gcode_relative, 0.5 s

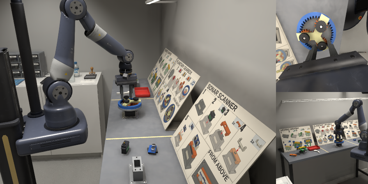R 410 65 101, -1 0 -100, -100 4 1, 38. Base. Camera 71 -1026 529, 33 88 -33, 94 -35 -1

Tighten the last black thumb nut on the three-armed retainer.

G91 G1 X-4.1 Y-6.5 Z51.2 A0.0 B0.0 C3.8 S79.5
